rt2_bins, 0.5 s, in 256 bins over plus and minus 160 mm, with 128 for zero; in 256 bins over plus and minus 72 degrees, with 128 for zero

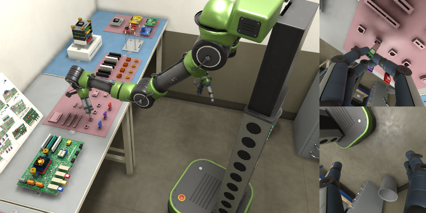R 293 -378 680, -26 18 -95, 83 -46 -31, 126, tips 0 -75 146, 12 74 147, -12 74 147. L 648 311 929, -28 7 -96, 70 -67 -26, 0, tips 0 6 143, 12 -14 147, -12 4 141. Base. Camera -213 1034 2000, 37 -61 -70, -84 -54 2

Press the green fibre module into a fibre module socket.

0 128 128 128 128 128 128 0 128 128 128 128 128 128 128 128 128 88 165 157 139 101 129 255 128 128 129 128 128 128 128 127 129 128 128 128
